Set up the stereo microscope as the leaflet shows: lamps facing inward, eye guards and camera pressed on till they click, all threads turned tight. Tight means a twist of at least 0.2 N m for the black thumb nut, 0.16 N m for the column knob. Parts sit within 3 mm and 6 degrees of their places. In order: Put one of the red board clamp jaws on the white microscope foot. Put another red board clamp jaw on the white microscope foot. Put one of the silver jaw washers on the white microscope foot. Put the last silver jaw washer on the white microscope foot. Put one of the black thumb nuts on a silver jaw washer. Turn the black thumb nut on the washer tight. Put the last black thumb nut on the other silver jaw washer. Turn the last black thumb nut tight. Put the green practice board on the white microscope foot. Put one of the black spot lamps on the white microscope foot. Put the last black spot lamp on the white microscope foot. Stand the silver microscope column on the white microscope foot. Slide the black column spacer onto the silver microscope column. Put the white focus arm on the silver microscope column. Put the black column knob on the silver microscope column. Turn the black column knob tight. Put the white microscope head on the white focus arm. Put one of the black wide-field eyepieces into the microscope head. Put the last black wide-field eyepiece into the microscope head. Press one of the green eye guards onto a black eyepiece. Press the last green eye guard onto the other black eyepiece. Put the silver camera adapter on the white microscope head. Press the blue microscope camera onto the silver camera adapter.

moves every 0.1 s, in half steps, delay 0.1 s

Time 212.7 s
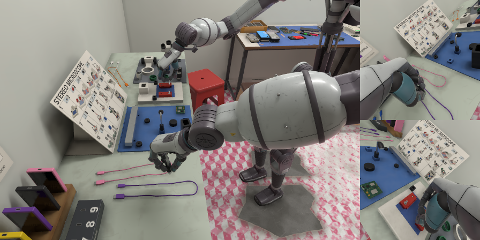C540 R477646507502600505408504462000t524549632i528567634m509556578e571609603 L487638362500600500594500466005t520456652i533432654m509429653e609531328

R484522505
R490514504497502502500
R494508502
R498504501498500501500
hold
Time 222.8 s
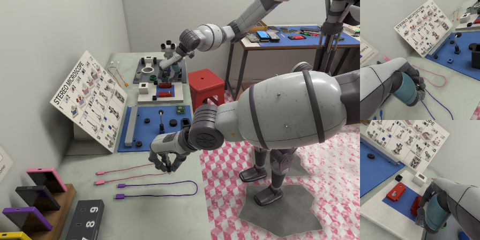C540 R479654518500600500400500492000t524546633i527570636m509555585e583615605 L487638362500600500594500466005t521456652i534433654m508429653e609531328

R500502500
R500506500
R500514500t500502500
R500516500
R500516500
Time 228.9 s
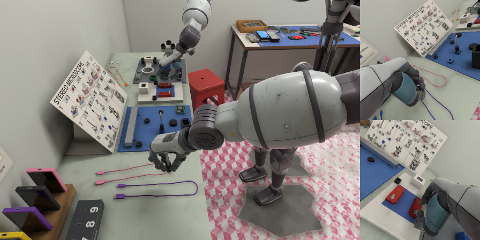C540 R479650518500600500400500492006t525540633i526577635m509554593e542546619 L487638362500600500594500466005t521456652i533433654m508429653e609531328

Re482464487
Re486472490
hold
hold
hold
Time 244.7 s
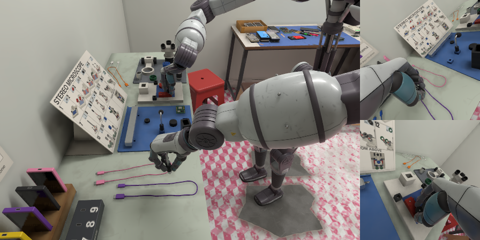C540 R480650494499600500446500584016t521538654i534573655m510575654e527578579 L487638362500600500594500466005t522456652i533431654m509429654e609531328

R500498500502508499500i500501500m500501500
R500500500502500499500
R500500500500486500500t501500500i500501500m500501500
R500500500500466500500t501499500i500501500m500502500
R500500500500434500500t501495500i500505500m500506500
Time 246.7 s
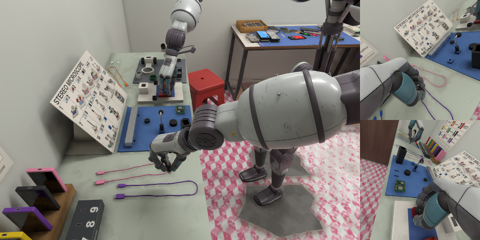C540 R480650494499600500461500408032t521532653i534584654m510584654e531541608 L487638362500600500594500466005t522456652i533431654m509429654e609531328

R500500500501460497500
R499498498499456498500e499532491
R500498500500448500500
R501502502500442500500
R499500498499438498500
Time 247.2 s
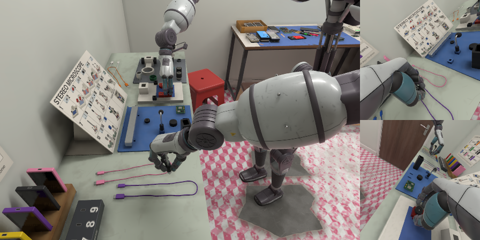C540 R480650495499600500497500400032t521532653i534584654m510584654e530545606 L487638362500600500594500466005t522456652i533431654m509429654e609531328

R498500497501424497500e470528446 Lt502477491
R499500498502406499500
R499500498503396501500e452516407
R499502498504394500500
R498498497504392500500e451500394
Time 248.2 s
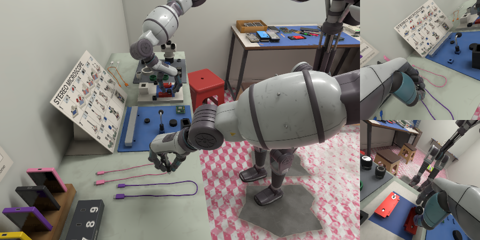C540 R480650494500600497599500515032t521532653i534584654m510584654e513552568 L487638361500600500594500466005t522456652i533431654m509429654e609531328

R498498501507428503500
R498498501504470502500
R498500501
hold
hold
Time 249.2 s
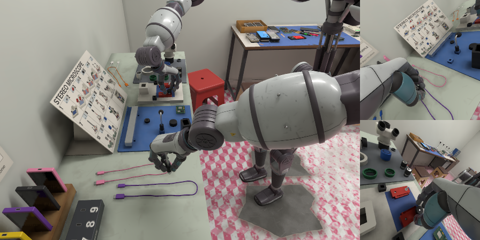C540 R480650494500600500576500565027t521534653i533581655m509582654e511549559 L487638362500600500594500466005t522456652i533431654m509429654e609531328

Rt500504500i500495500m500496500
R500500500501502502500t500499500i500495500m500496500
R500500500501516502500i500500499m500495500e499498503 Lt501477491
R500500500500538500500i500501500m500495500
R498500501499568498500t500503500i500498500m500500499e508512528
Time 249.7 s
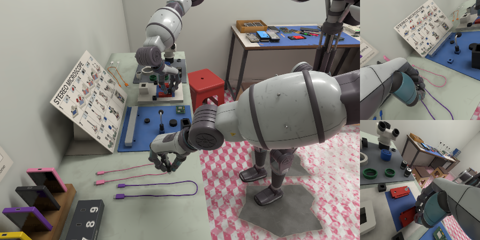C540 R480650494499600500581501559020t521536653i534577654m509576655e511549560 L487638362500600500594500466005t521456652i533431654m509429654e609531328

R498500501499592498500t501508498i499495499m500498498
R498500501500604500500t501512497i499493498m500496497e522516564
R501500502498608501500t501511497i499493498m500494498
R501500502497608499500e532506591
R501500502496608500500
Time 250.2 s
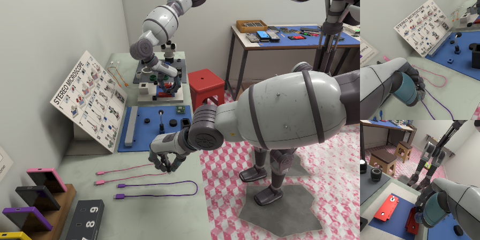C540 R480650494499600502597501477015t520539653i534574654m509575654e516553577 L487638362500600500594500466005t521456652i533431654m509429654e609531328

R500500500496608500500t503510498e544498602
R498500501496606500500
R498500501496604500500e548484593
R500500500496600500500
R500498500497582502500
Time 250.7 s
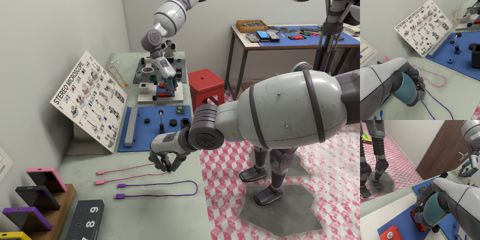C540 R480650494500600502545502411015t521539653i534574654m509575654e525551596 L487638362500600500594500466005t521456652i533431654m509429654e609531328

R500500500497564502500e524474544
R500500500497554502500
R500500500498552501500e505460518
R500500500498548501500
R500500500498542501500e497460502
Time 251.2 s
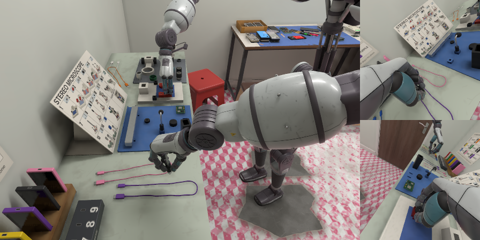C540 R480650494500600501481501402015t521539653i534574654m509574654e530541607 L487638362500600500594500466005t521456652i533431654m509429654e609531328

R500500500498538501500
R500500500500538500500
R500500500500538500500
R500500500500540500500
R500500500501550502500e517542515
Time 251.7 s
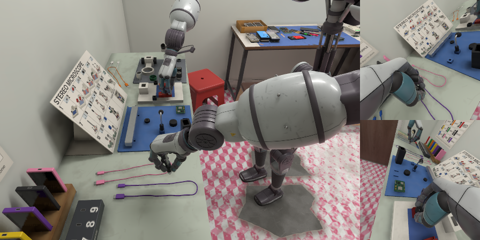C540 R480650495501600500451501413015t521539653i534574654m509574654e531540608 L487638362500600500594500466005t521456652i533431654m509429654e609531328

R500500500499558503500t501510497m500497499
R499500498499564503500
R499500498501574502500e501542487
R499500498501586502500
R499500498501596502500
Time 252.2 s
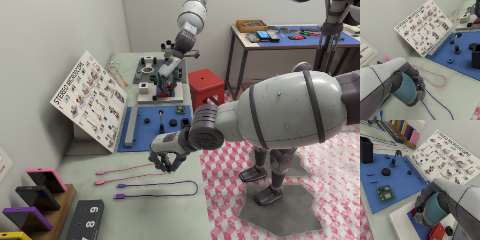C540 R480650495501600500413501451015t520539653i534574654m509575654e534551610 L487638362500600500594500466005t521456652i533431654m509429654e609531328

R499500498501604502500e469554432
R499500498503608501500
R499500498504608500500e461552406
R499500498504606500500t503512497i499496499
R499500498504606500500e474554403
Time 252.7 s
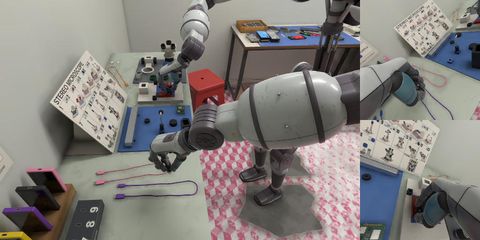C540 R480650494500600498409501541015t520538653i534573654m509574654e528565593 L487638362500600500594500466005t521456652i533431654m509429654e609531328

R500500500506584498500 Lt501478492i498514495m499512494
R500500500506542498500
R500500500503512498500
Lm500513494
Rt505511497i499496498
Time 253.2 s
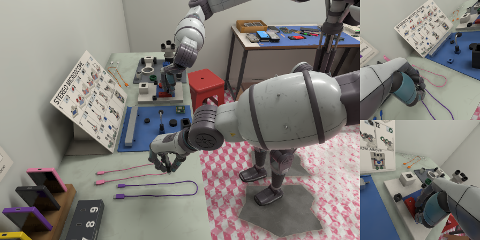C540 R480650494499600499446500584015t520538653i534573655m509575654e524574579 L487638361500600500594500466005t521456652i534433654m508429654e609531328

R500500500502502499500t502506499i499498499m500498499
R500500500502508499500t499500500i500499500m500501500
R498500501501510497500t499499500i500500501
R500500500i500501500m500501500
R500500500502492499500t501500500m500501500
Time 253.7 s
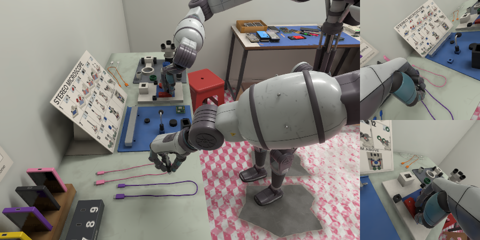C540 R480650495500600500451500587018t519536653i534574655m509576654e524575578 L487638361500600500594500466005t520456652i534433654m509429654e609531328

R502500499500476500500t501499500i500502500m500502500
R500500500500452500500t501495500i500506500m500506500e503470538
R500500500500420500500t501494500i500509500m500509500
R501500502499400498500t501496500e519444585
R502500503499394498500t501500500m500503500 Lt503477491
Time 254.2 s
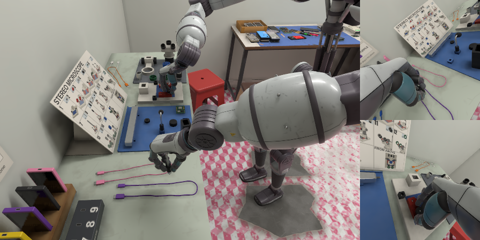C540 R480650494500600501424499565028t520532653i534580655m509582654e525569585 L487638361500600500594500466005t520456652i534433654m509429654e609531328

R502498503497392499500m500499500e536444593
R501498502497392499500t501501500
R501500502496398500500e536446574
R502502503494406499500
R501500502496414498500
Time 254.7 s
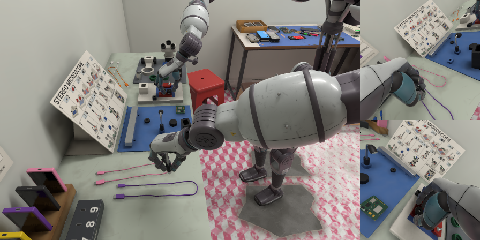C540 R480651494499600502403500474031t521532653i534584655m509584654e532555605 L487638362500600500594500466005t521456652i534433654m509429654e609531328

R499500503496426498500
R500498500496438498500e493454507
R498498501496446498500
R498498501498448497500
R498498501499454498500
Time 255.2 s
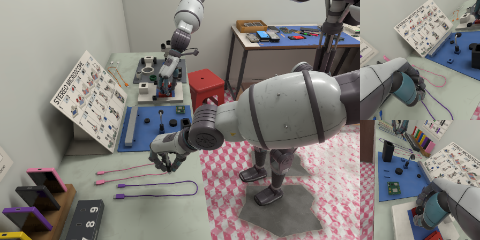C540 R480651494499600501443500418031t521532653i534584655m509584654e532541609 L487638362500600500594500466005t521456652i534433654m509429654e609531328

R496498500499460498500
R498502501499464498500
R497498499499464498500
R499500498501464497500e502528496
R499500498502460499500e508552502
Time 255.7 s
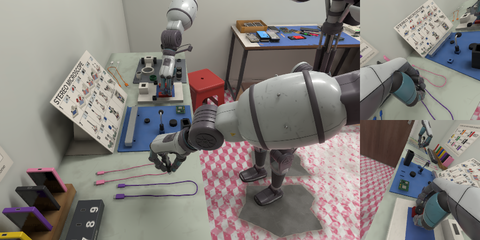C540 R480651495499600500473500404031t521532653i534584655m509584654e528536605 L487638362500600500594500466005t521456652i534433654m509429654e609531328

R501502502500450500500e509564499 Lt504477491
R501502502499440498500
R499498498499434498500
R498498497500420500500
R499502498502404499500e460524423
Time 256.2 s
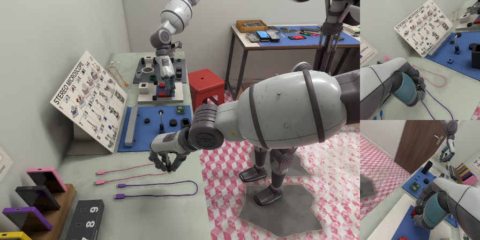C540 R480650495499600500521500402031t521532653i534584655m509584654e528549603 L487638362500600500594500466005t521456652i534433654m509429654e609531328

R499500498502394499500
R496498498503392501500e450506396
R500502500504392500500
R497500499506394501500e458494397
R497500499506394501500
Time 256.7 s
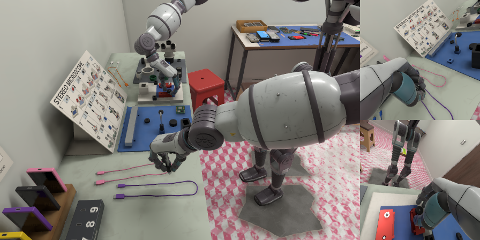C540 R480650494500600498591499459031t521532653i534584655m509584654e518554581 L487638362500600500594500466005t521456652i534433654m509429654e609531328

R497498499506392501500e467482412
R500500500506392501500
R497498499505398504500e480474439
R496498500505432504500
R497496502504472502500
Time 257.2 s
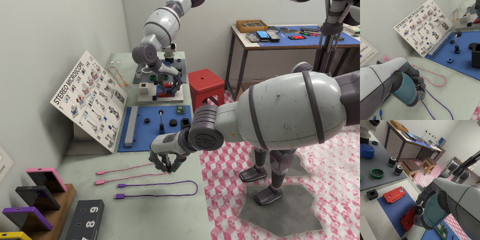C540 R480650494501600498582501557031t521532653i534584655m509584654e511549560 L487638361500600500594500466005t521456652i534433654m509429654e609531328

hold
hold
hold
hold
R500500500501494502500t500503500i500497500m500497500
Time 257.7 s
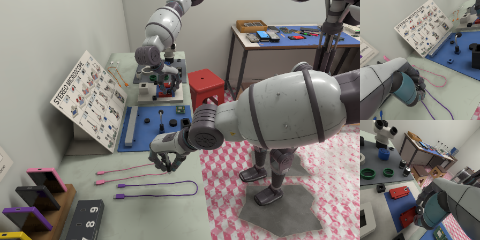C540 R480650494500600499579500562031t521532653i534584655m509584654e511549560 L487638362500600500594500466005t521456652i534433654m509429654e609531328

R500498500501488502500t500505500i500495500m500496500
Ri500495500m500496500 Lt505477492m498514493
Rt500504500i500495500m500495500
Rt500504500i500495500m500496500
R498502501500502500500t500499500i500495500m500495500
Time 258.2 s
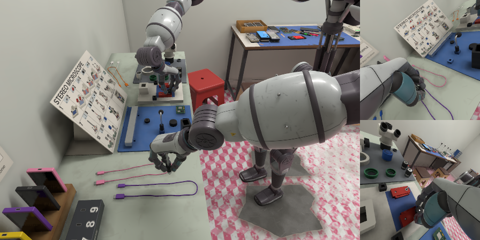C540 R480650494500600500575500566022t521536653i534578655m509579654e510548559 L487638362500600500594500466005t522456652i534433654m508430653e609531328

R498500501500516500500i500494500m500500501
R500500500500538500500t500501500i500499500m500499500
R500502500500568500500t501507499i499498499m500498499e507514526
R500502500500592500500t501511498i499496498m500495498
R498502501497604499500t501512497i499494498m500495498e519516564
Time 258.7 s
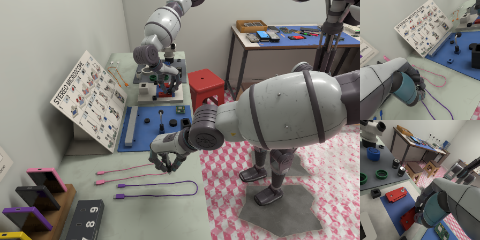C540 R480650494499600501594501535017t521538653i534574655m509576655e512551564 L487638362500600500594500466005t522456652i534433654m508430653e609531328

R500500500497606499500
R500500500497608499500t501511497i498493498m499494498e533508588
R500500500497608499500
R500500500496608500500e544498602
R500500500497606502500 Lt503476491
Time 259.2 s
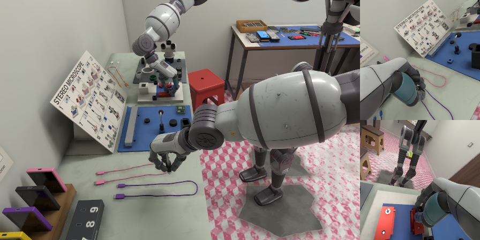C540 R480650494500600502586501450015t521539653i534574655m509575654e518553581 L487638362500600500594500466005t522456652i534433654m508430653e609531328

R500500500497602502500e547484596
R500500500496598500500
R499500498494582502500
R497500499497564502500e522474543
R497500499498554504500
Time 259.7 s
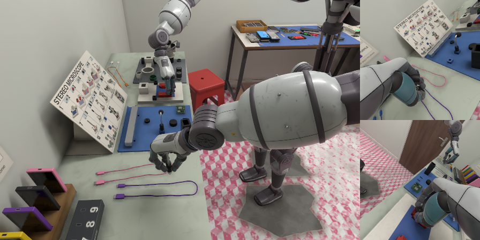C540 R480650494500600501510501400015t521539653i534574655m509574654e529547604 L487638362500600500594500466005t522456652i534433654m508430653e609531328

R497500499499552503500e504456517
R498500501498548501500
R498500501498542501500e497460502
R498502501498538501500
R500500500498538501500
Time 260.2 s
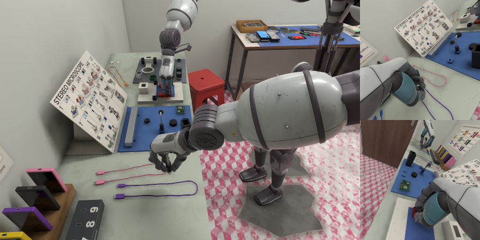C540 R480650494500600500470501405015t522539653i534574655m509574654e530539607 L487638362500600500594500466005t522456652i534433654m508430653e609531328

R500500500500538500500e513518513
R499500498501540502500
R500502500501550502500
R498502501501558502500t500511497i499494498m500497498
R498500501501562502500t500512497m500496498e510544501 Lt502476491i496513494m500512494
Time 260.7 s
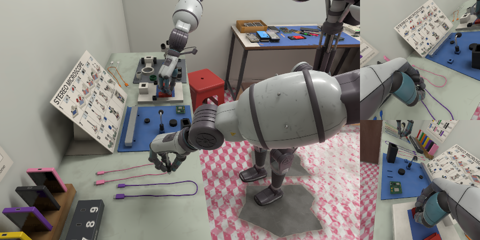C540 R480650494500600500437501423015t521539653i534573655m508574654e533544610 L487638362500600500594500466005t522456652i534433654m508430653e609531328

R498500501499574503500
R497500499499588503500e492548472
R497500499501596502500t501512497
R497500499501602502500e468550431
R497502499503606501500
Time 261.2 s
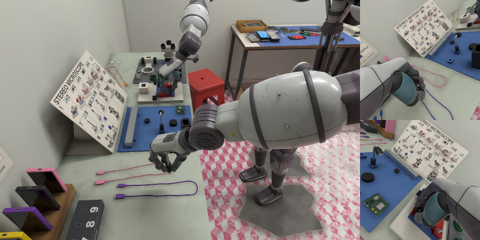C540 R480650494500600499401500484015t520538653i534573655m509574654e533557605 L487638362500600500594500466005t521456652i533432654m508430653e609531328

R497500499503608501500e462552408
R498500501504606500500
R500500500504606500500e474554403
R500500500504584500500
R500500500504542500500
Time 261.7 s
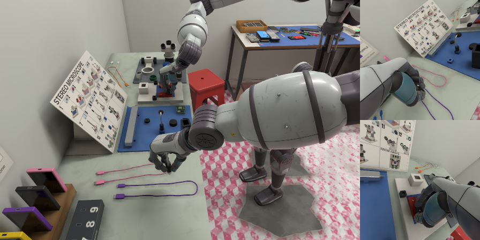C540 R480650494499600498438501578015t520538653i534573654m509574654e525573581 L487638361500600500594500466005t521456652i533432654m508430653e609531328

hold
hold
hold
R500500500501506497500t501507498i500498499m500498499
R500500500501510497500t499500500i500499500m500500501
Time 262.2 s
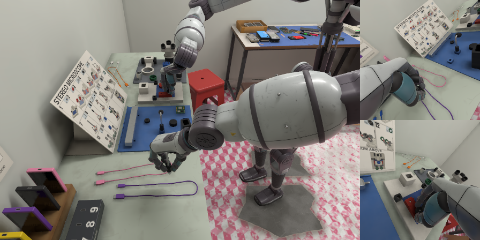C540 R480650494499600500446499584015t520538653i534573654m509574654e524575578 L487638362500600500594500466005t521456652i533432654m508430653e609531328

R500500500501508497500t500499500i500501500m500501500
R500500500500500500500 Lt501477491m500511494
R503502501500484500500t501500500i500502500m500501499
R503502501500466500500t501499500m500502500e502476525
R500500500500436500500t500496500i500506500m500506500
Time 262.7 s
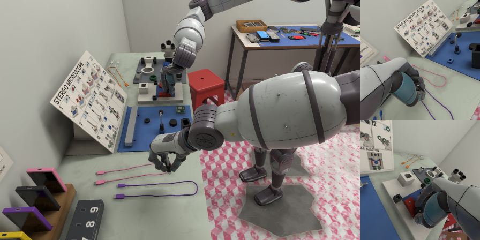C540 R480651494499600500447500585019t519536654i534574654m509576654e525575578 L487638362500600500594500466005t521456652i533432654m508429653e609531328

R498498501500408500500t501494500i500510500m500507501
R502502503499394498500t501496500i500508500m500506500e522446590
R501500502497392499500t501499500
R503498501497392499500t501501500e535442592
R503498501497392499500
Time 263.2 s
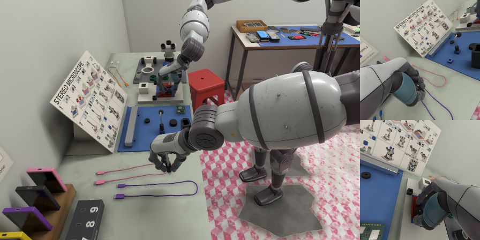C540 R480651494500600502401500512032t520531654i534584655m509584654e530560600 L487638362500600500594500466005t521456652i533432654m508429653e609531328

R501498502497400499500
R501500502496406498500e521448548
R500498500496418498500
R497496499494434499500
R500500500496444498500
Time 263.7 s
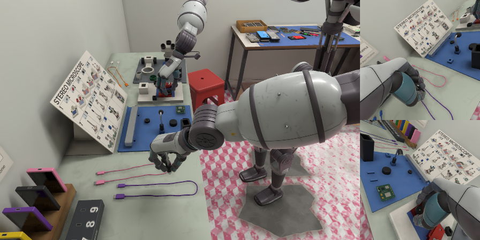C540 R480651494499600502425501434032t521532654i534584655m509584654e534548610 L487638362500600500594500466005t521456652i533432654m508429653e609531328

R498500501496446498500e481448489
R498498501498450497500
R498498501499458498500
R497498499499462498500
R497500499499462498500e488490484
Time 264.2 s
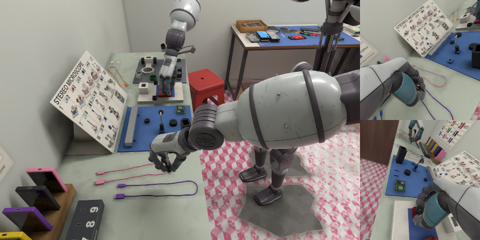C540 R480651494499600501458500409032t521532654i534584655m509584654e530537607 L487638362500600500594500466005t521456652i533432654m508429653e609531328

R497498499499464498500e500520496
R500500500499462498500e508544502
R500500500500452500500e510562501
R500500500500442500500
R500502500499436498500
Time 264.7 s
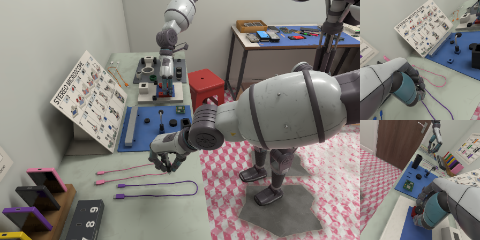C540 R480650494499600500493500400032t521532654i534584655m509584654e530543606 L487638362500600500594500466005t521456652i533432654m508429653e609531328

R496496498500424500500
R499500498502408499500
R499502498502398499500e452520410
R496502498502394499500
R496498498504392500500e451500394
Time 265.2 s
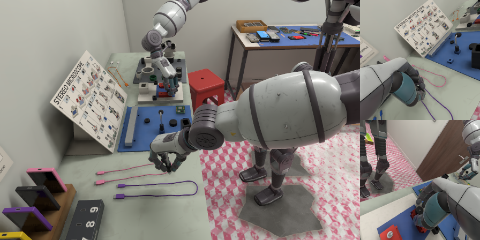C540 R480651494499600498571499429032t521532654i534584655m509584654e521554588 L487638362500600500594500466005t521456652i533432654m508429653e609531328

R499500498506392501500
R499500498506392501500e463488401
R500500500506392501500
R498498501506392501500e474480419
R497500502505394504500
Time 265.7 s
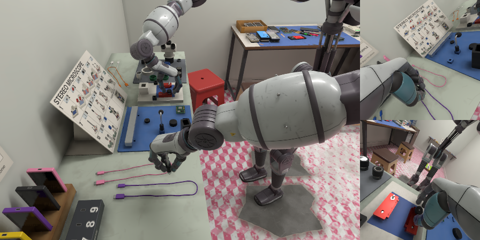C540 R480651494500600497599500511032t521532654i534584655m509584654e513553569 L487638362500600500594500466005t521456652i533432654m508429653e609531328

R496498500505420504500e485478455
R498500501506462501500
hold
hold
hold
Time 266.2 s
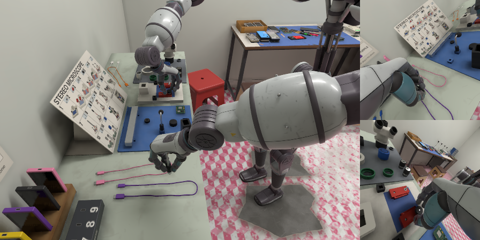C540 R480650494501600499579500561032t521532654i534584655m509584654e511549559 L487638362500600500594500466005t521456652i533432654m508429653e609531328

R500500500501500502500
R500500500501498502500t500503500i500498500m500499500
R500500500501494502500t500506500i500495500m500496500
R500498500500490500500t500506500
Rt500505500i500495500m500496500
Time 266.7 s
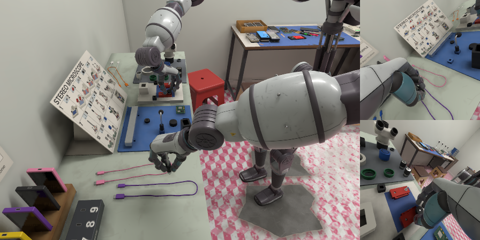C540 R480651494500600500578500563027t521535654i534582655m509583654e510549559 L487638362500600500594500466005t521456652i533432654m508429653e609531328

Rt500501500i500495500m500496500
Ri500495500m501496500
R500500500500504500500i500495500m501496500
R500500500500518500500i500495500m500495500
R500500500500540500500t500504499i499499500m500499500
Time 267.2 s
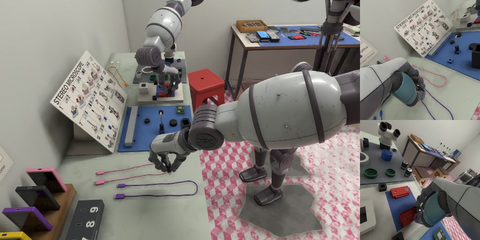C540 R480650494500600500576500565019t521537654i534575655m509577654e510549559 L487638362500600500594500466005t521456652i533432654m508429653e609531328

R500502500498570501500t501509498i499498499m499498499e509512530
R500502500498594501500t502513497i498496498m500497498
R500500500498604501500i499495498e520516565
R501502502497606499500t501511497i499493498m500495498
R500500500497606499500i499494498e531508589
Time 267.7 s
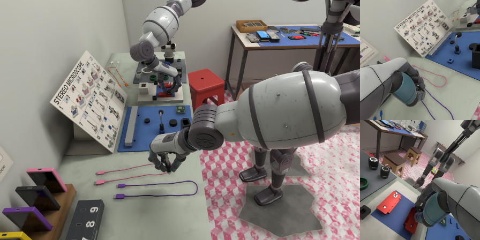C540 R480650494499600501600501494015t521539653i534574655m509576654e515553573 L487638362500600500594500466005t521456652i533432654m508429653e609531328

R500500500497606499500t501511497
R500500500496606500500e543496601
R500500500496606500500
R500500500497604502500e546482594
R500500500497598502500
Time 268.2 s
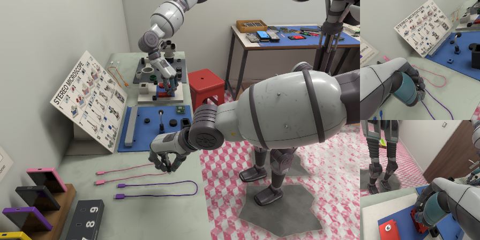C540 R480651495500600502551502414015t521539653i534574655m509575654e525551597 L487638362500600500594500466005t521456652i533432654m508429653e609531328

R500500500495580503500
R500500500497562502500e523474540
R499500498497552502500e511466524
R499500498498550501500e501458513
R500500500498546501500
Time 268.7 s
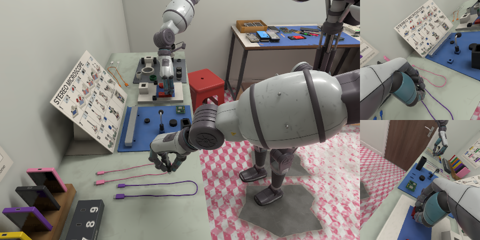C540 R480651495500600501494501400015t521539653i534574655m509575654e530545606 L487638362500600500594500466005t521456652i533432654m508429653e609531328

R498500501498542501500e497462502
R500500500498538501500
R499500498500538500500
R499502498500538500500
R499500498501542502500
